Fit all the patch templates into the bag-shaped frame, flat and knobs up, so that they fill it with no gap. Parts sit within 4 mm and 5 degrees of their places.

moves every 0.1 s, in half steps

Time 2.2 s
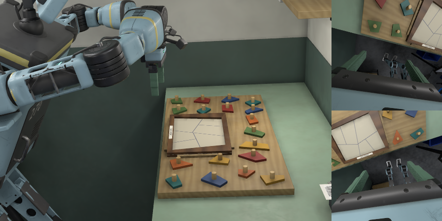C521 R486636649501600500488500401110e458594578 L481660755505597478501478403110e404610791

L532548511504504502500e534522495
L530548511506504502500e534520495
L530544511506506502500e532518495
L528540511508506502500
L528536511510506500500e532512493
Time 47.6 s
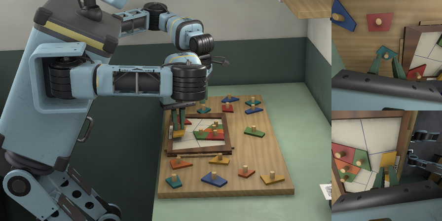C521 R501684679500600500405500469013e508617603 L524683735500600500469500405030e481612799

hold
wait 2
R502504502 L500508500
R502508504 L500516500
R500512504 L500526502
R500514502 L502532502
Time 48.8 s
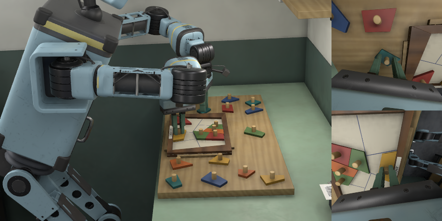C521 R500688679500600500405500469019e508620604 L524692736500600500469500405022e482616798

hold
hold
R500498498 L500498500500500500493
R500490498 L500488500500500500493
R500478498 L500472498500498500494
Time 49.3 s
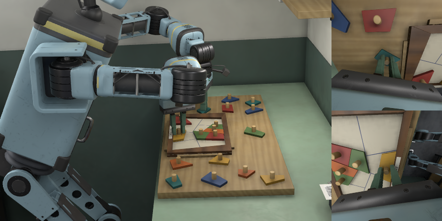C521 R500687679500600500405500469021e508619603 L524691736500600500469500405013e482616798

R500460490500508500500 L494454490500494500500e500474500
R501450474500522500510 L487444478500490500500e504468496
R500460440500544500500 L474454455500480500500
R499478410500566500500 L463474433500468500500
R498490390500580500500e464492389 L455488418500458500500
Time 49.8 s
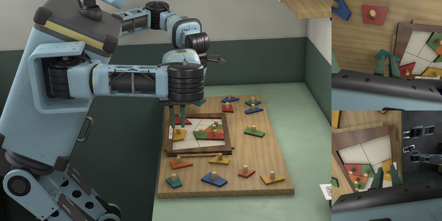C521 R500677667500600500400500500021e506614590 L519680726500600500484500401013e484611795

R497498380498588502500e451492382 L451498410500454502500
R497504378498590502500e440498382 L448502408500452502500
R498508382500588500500e428504387 L449502410500454502500
R498510398500578500500 L453504416500458500500
R497516418498562500500 L459512425500462500500
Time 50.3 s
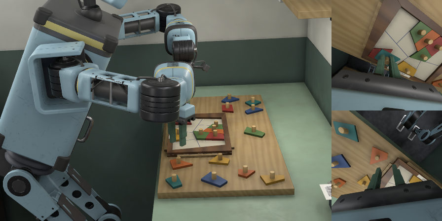C521 R500678635500600501431499573031e488614559 L505679702500600501526501404013e496611778

R498516450498536500500 L472522449498472500500
R501512478498516500500 L485528473498484500500
L496526492
R500502500 L498520498
L500512500
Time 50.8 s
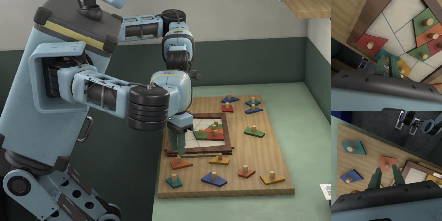C521 R499681628500600500445500584031e483615554 L500686695500600500539500408013e499616771

hold
hold
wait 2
L504500500
R500502500 L508502500
R500508500 L506502500
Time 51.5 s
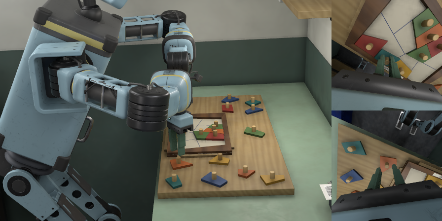C521 R499681628500600500445500584031e483616554 L501686695500600500539500408013e499616771

R500516500 L502502500
R500526502 L500508500e502496496
R500534502 L500514500
R500532500 L494514500
R500524500 L490510502
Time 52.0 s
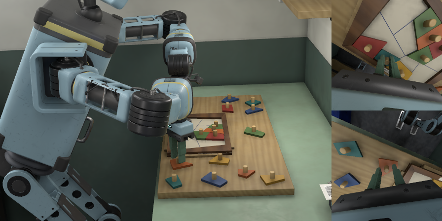C521 R499687629500600500445500584031e484619554 L502688695500600500539500408013e500616771

R500514500 L492506502
R500506500500500500481 L498502500500500500510
L500502500500500500508
hold
hold
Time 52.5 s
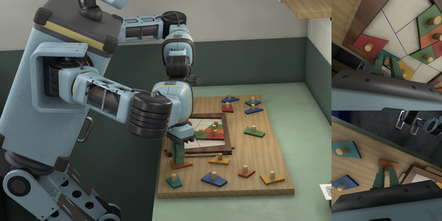C521 R499690629500600500445500584013e484620555 L500690695500600500539500408021e499617771

R500498500500500500493 L500498500
R500486500500500500493e500486498 L500490500
R500472502500498500494 L500478502
R500454510500490500500 L508462508
R505444524500478500500 L521452517500500500509
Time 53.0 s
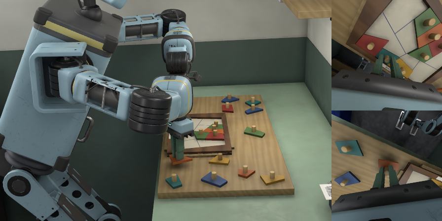C521 R499684629500600500442500582013e484617555 L501685696500600500539500408021e499614772

R512452550500454500500 L545460534500498500500
R515472575500430502500e559480568 L570478553
R518490593500414502500e565488588 L587492567500498500500
R522498601502408500500e562496598 L595496572500496500500
R520500605502404500500e554498598 L597498574500496500500
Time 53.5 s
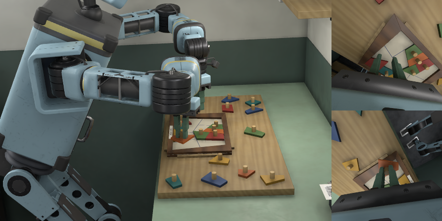C521 R504677650499600500404499529013e499613574 L520679710500600500541500409030e494611782

R520500605502402500500e546500600 L597500574500496500500
R520498605502402498500e538500605 L597498574498496498500
R520502603502402500500e530504603 L595500574500496498500
R520498603502402500500e520502601 L597498574500496498500
R520498603502402500500e514502600 L597498572
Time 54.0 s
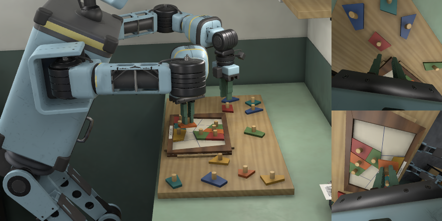C521 R509677679499600499419499441013e508613603 L547679731500600499545500411030e492612785

R522502603502402500500 L597502572500496498500
R520504603502404500500 L595508572
R520502597502410498500 L582508561502496498500e524506453
R515510583502420498500 L564516548
R512520556502446500500 L541514526
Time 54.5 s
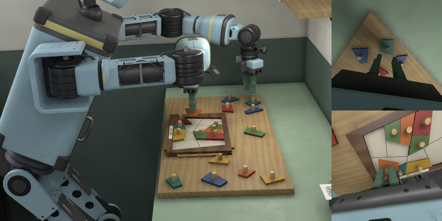C521 R514678703500600499485499401013e508615629 L568681747499600499547500412030e498615775

R507530530502470500500 L518514509
R504528510 L506506502
R500522502500496498500 L502502500
hold
R500504500500500500500
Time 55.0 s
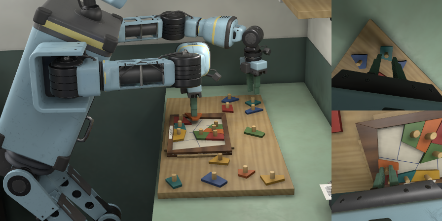C521 R515684710500600500506500400013e507618634 L572683750500600500547500412030e499617772

hold
hold
hold
R500504498 L500508500
R500508498 L500518498
R500512498 L500528498
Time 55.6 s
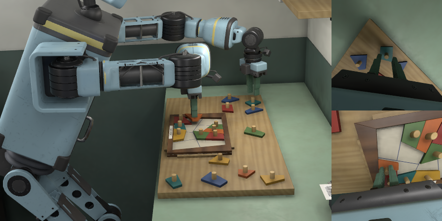C521 R515685709500600500506500400013e507619633 L572684750500600500548500412030e499618772

R500514500 L500534498
R500514502 L498534498
R498512504 L500526500
L502516500
R500502500500500500510 L500506500500500500482
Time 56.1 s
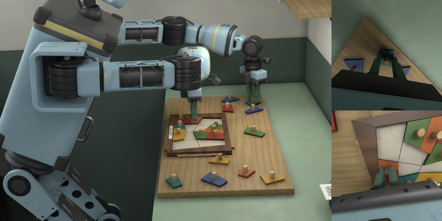C521 R515688710500600500506500400013e507621634 L572692749500600500547500412030e499622771

R500502500500500500508 L500500500
hold
hold
R500500500 L500498500500500500493
R500490500 L500488500500500500493
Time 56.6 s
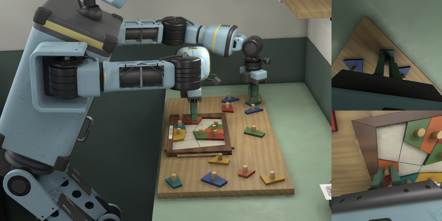C521 R515688710500600500506500400021e507621634 L572692749500600500547500412013e499622771

R500476498 L500472500500500500494
R506460488 L500450500
R511452474500502500509 L498440498
R526460445500504500500 L494452488498506500500e498468510
R539476416500504502500 L487474476500516500500
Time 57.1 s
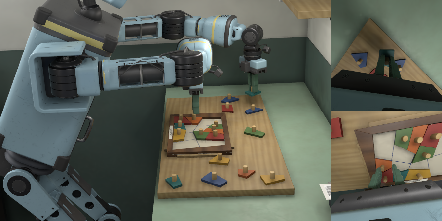C521 R516679706500600500505500400030e508615627 L572681749500600500547500412013e498615773

R548490396500506502500 L478488451500534500500
R552498386500506500500 L467494425500552502500
R552502384500506500500 L458500408500564502500
R552500384498506500500 L454502398500568500500
R554500384498506500500 L452502396500570500500e509494478
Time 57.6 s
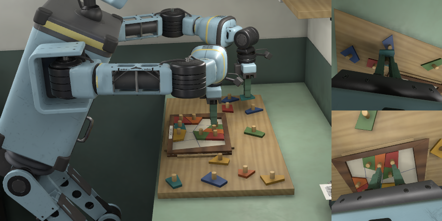C521 R531677673500600500499500400030e508614600 L562679728500600500499500400013e499614772

R554500384500506500500e479492415 L452500398500572500500e513492469
R552500384500506500500 L454500398500572500500e513498463
R554500384500506500500 L454500396500570500500e514500455
R554502384498506500500 L452502398500570500500e514500451
R554500384498506500500 L452500398500570500500e514500445
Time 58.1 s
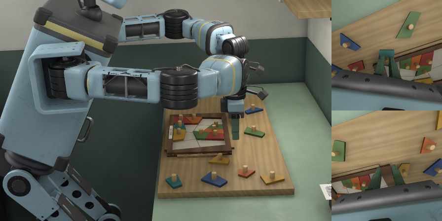C521 R546677641500600500493500400030e501613579 L549679700500600500436500423013e503613762

R554500384500506500500 L454500398500570500500e515500433
R554502384500506500500 L454502396502572500500
R554502386500506500500 L454500396500572500500
R552506390500506500500 L454502398500570500500
R544512402498506498500 L456506408500564500500
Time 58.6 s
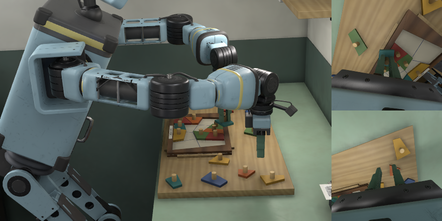C521 R560678609499600501488501401030e496615569 L536679672500600500402500480013e505614742

R535516423498504498500 L461512419500556500500e498504434
R522514455 L476520445498538500500
R509512482 L487526468498522500500
R502508496 L496528488
L500520498500502498500
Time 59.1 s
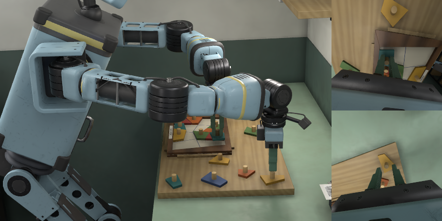C521 R565681598500600500486500401030e495616568 L530684658499600500401499512013e505617731

R500500500500502500500 L500510500
L500504500
R500500502
hold
hold
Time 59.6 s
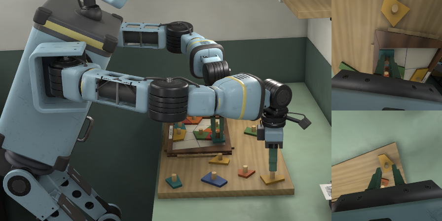C521 R565681598500600500485500401030e495616568 L530686658500600500401500512013e505618731

hold
R500506500 L498504500
R500514500 L498508500
R500526502 L498512500
R500534502 L500514500
R500532502 L502514498
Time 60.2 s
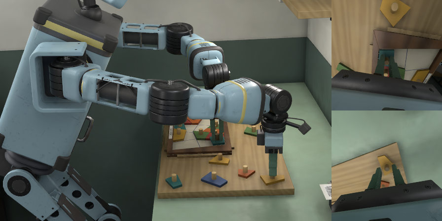C521 R565686598500600500485500401030e496619569 L530688658500600500401500512013e505620731

R500524500 L502510498
R500512500 L502506500
R500506500500500500482 L500502502500500500510
L500502500500500500508
hold
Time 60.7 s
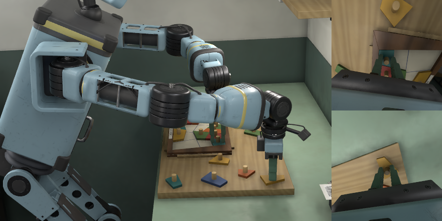C521 R566690598500600500485500401019e496620569 L530690658500600500401500512022e504620731

L500500500
R500498500500500500493 L500498500
R500486500500500500493 L500490500
R500472502500500500494 L500476502500498500500
R494454510500506500500 L504460512500492500500
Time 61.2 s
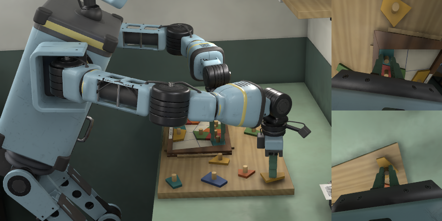C521 R566687598500600500485500401013e496619569 L530688658500600500401500512021e505619731

R485444525500514500500 L513452526500482500509e505468522
R470454551500528500500 L530460555500464500500e506470542
R455474578500542500500e502478500 L545476582500446500500e502482564
R446490598500552500500 L556490602500432502500e499494574
R442496608500558502500 L560496612498424502500e495498578
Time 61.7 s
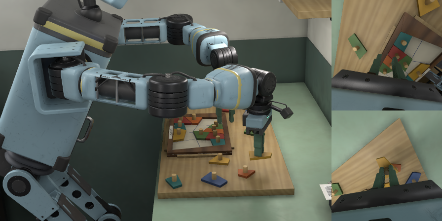C521 R558677612501600500461500408013e495613568 L538679672500600500402500479030e505613744

R438500608500562502500 L562500614500422500500e493500572
R438498608500562500500 L562500614500422500500e490498564
R438500606500560500500 L560500614500422500500e488500558
R438500608502560500500 L562498614500424500500e488500548
R438502608502562502500 L562504614500424500500e489504538
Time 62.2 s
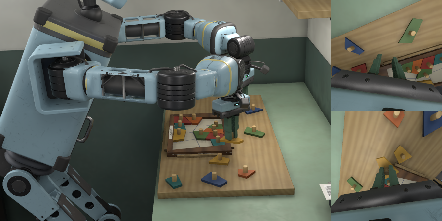C521 R539677645500600500414500448013e501612578 L557679706500600500448500414030e503614761

R438500608500562502500 L560506610500426500500e491506528
R438500608500562500500 L552512594500436500500e493510518
R438498608500560500500 L541514575500448500500e498510506
R438500608500560500500 L526516545500468500500
R440500606500560500500 L513510520500486498500
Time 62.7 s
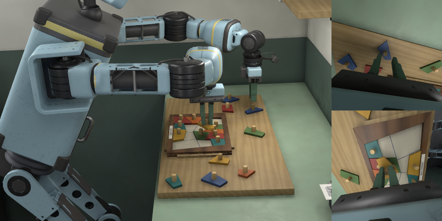C521 R522677675500600500400500503013e508613600 L569682729499600499500499400030e501616765

R444504598500556500500 L504506506
R451510586500550500500
R466520559500534500500
R481528533502520500500
R492528512
